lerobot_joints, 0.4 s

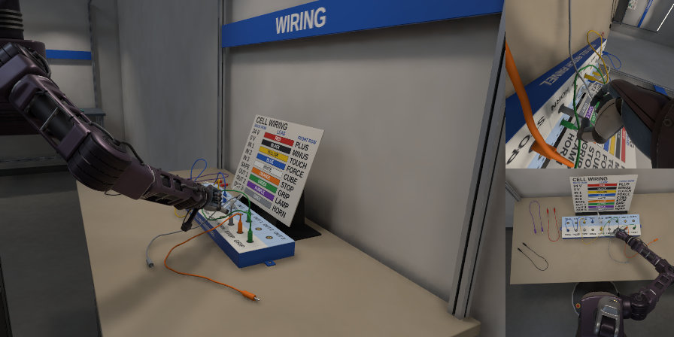R joints 40 53 -75 89 30 4 -43, 552 -167 96, 88 1 -47, -2 100 0, 14, tips 15 21 91, 14 58 91, 5 36 62, -9 35 52, -18 34 47. Torso joints 783. Base. Camera 169 -1108 481, 43 87 -25, 90 -44 3
{"j1.pos": 40.2, "j2.pos": 52.6, "j3.pos": -75.2, "j4.pos": 88.8, "j5.pos": 29.6, "j6.pos": 4.0, "j7.pos": -43.1, "grip.pos": 18, "thumb_x.pos": 14.6, "thumb_y.pos": 20.6, "thumb_z.pos": 90.9, "index_x.pos": 14.1, "index_y.pos": 58.4, "index_z.pos": 91.3, "middle_x.pos": 5.4, "middle_y.pos": 36.3, "middle_z.pos": 62.2, "ring_x.pos": -8.7, "ring_y.pos": 34.7, "ring_z.pos": 52.5, "little_x.pos": -18.4, "little_y.pos": 33.7, "little_z.pos": 47.2, "t1.pos": 782.6, "forward.pos": 0.0, "left.pos": 0.0, "turn_left.pos": 0.0}

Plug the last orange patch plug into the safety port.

{"j1.pos": 38.9, "j2.pos": 58.3, "j3.pos": -70.8, "j4.pos": 100.2, "j5.pos": 30.0, "j6.pos": -2.4, "j7.pos": -42.4, "grip.pos": 16, "thumb_x.pos": 14.6, "thumb_y.pos": 21.2, "thumb_z.pos": 90.8, "index_x.pos": 13.7, "index_y.pos": 58.2, "index_z.pos": 91.4, "middle_x.pos": 5.4, "middle_y.pos": 36.3, "middle_z.pos": 62.4, "ring_x.pos": -8.3, "ring_y.pos": 34.5, "ring_z.pos": 54.3, "little_x.pos": -18.2, "little_y.pos": 33.5, "little_z.pos": 49.1, "t1.pos": 782.5, "forward.pos": 0.1, "left.pos": 0.0, "turn_left.pos": 0.0}
